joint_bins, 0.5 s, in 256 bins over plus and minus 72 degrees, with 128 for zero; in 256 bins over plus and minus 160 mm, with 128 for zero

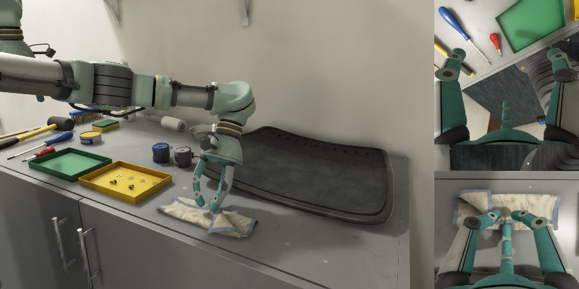R joints 76 2 88 45 34 128 26, 487 -442 31, -50 0 -87, 43 87 -25, 22, tips 0 -20 150, 16 9 149, -16 10 149. L joints 109 39 -101 109 -109 104 -55, 465 176 215, 0 0 -100, 0 -100 0, 142, tips 0 82 147, 71 -41 147, -71 -41 147. Torso joints 467. Camera -29 -756 383, 82 47 -34, 50 -87 0

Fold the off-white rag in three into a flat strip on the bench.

133 117 129 158 143 110 119 188 128 114 126 138 134 126 113 137 125 128 128 128 128 128 128 128 255 128 128 128 128 128 128 128 128 128 127
